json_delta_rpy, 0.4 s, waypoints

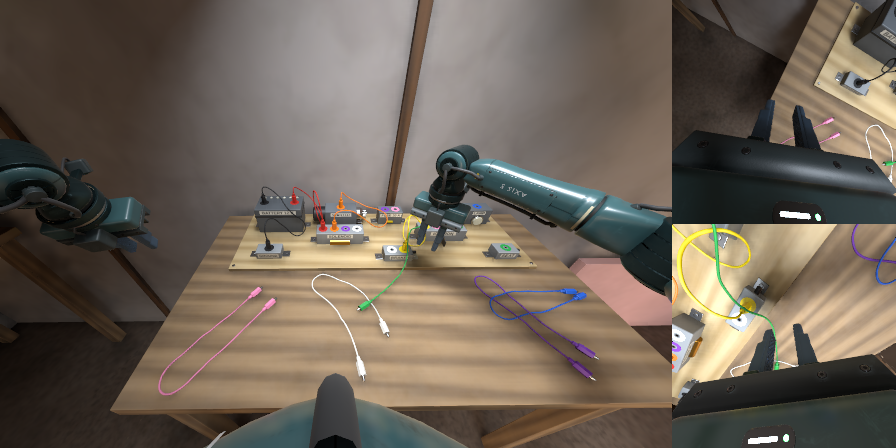R 532 -233 126, -3 3 -100, -61 -79 -1, 26. L 438 382 210, 41 11 -90, 26 -97 0, 26. Base. Head 0 38. Camera 116 0 511, 79 0 -62, 0 -100 0

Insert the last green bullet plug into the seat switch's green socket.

{"right": {"position": {"x": -63.4, "y": 100.1, "z": -25.9}, "rotation": {"roll": 16.4, "pitch": 20.1, "yaw": -8.9}}, "left": {"position": {"x": -0.1, "y": -0.1, "z": 0.0}}, "base": {"forward": -0.1, "left": 0.0, "turn_left": 0.0}}
